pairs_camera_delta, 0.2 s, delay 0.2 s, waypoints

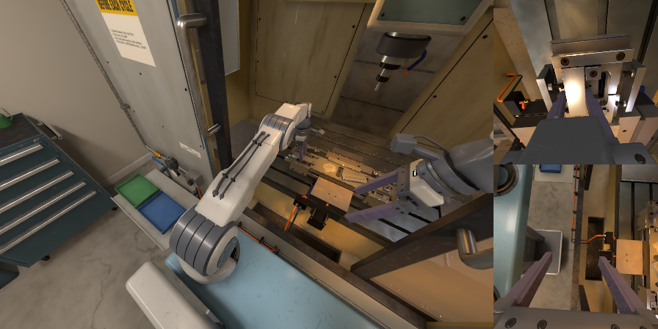R 254 88 379, -35 47 81, 59 -56 58, 80. L 288 -40 842, 21 77 60, 58 -59 56, 31. Camera 603, 0 -69 -72

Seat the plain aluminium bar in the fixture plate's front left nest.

R: position x=+0 y=+0 z=+0 | L: position x=+0 y=+4 z=+5 grip=-10
